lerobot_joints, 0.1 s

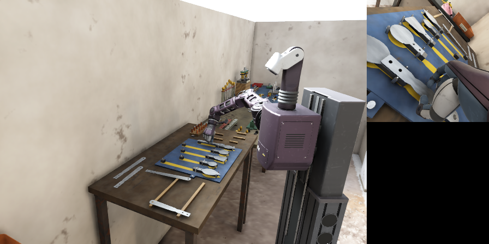R joints 71 99 -109 65 148 -70 -119, 236 -556 843, 1 -3 -100, 48 87 -2, 9, tips 15 23 91, 15 52 91, 5 37 56, -9 35 49, -18 34 45. Torso joints 645. Base. Camera 452 850 1462, -3 -95 -32, -100 3 1
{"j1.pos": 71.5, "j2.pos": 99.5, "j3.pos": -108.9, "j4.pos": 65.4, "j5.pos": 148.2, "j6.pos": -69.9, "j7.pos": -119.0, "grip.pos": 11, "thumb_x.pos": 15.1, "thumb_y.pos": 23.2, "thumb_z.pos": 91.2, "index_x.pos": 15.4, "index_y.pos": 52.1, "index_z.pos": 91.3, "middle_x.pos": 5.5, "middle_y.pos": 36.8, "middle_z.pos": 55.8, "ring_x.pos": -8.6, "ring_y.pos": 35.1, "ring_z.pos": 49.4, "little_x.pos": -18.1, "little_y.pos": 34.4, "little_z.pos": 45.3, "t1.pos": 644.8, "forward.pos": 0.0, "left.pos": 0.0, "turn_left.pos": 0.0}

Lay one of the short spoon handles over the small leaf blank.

{"j1.pos": 71.5, "j2.pos": 99.5, "j3.pos": -108.9, "j4.pos": 65.4, "j5.pos": 148.1, "j6.pos": -69.9, "j7.pos": -119.0, "grip.pos": 0, "thumb_x.pos": 15.0, "thumb_y.pos": 26.2, "thumb_z.pos": 89.4, "index_x.pos": 15.5, "index_y.pos": 48.1, "index_z.pos": 90.2, "middle_x.pos": 5.5, "middle_y.pos": 36.8, "middle_z.pos": 56.4, "ring_x.pos": -8.8, "ring_y.pos": 34.4, "ring_z.pos": 49.8, "little_x.pos": -17.8, "little_y.pos": 34.4, "little_z.pos": 45.4, "t1.pos": 644.8, "forward.pos": 0.0, "left.pos": 0.0, "turn_left.pos": 0.0}
